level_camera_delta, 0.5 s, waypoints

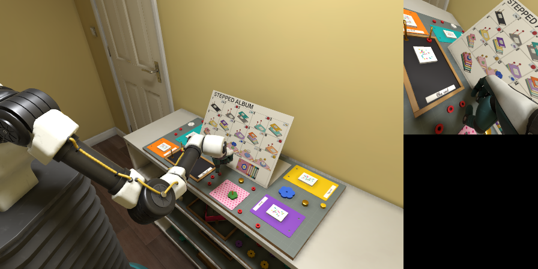R 19 703 786, 0 100 0, 28 0 96, 10, tips 17 29 107, 17 65 108, 6 44 74, -10 40 66, -21 39 60. Base. Camera 1558, -5 56 83, 100 8 0

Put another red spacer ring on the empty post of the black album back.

R500546503501500499503t500498500i500501500m500500500r500500499l500501499 B500500500
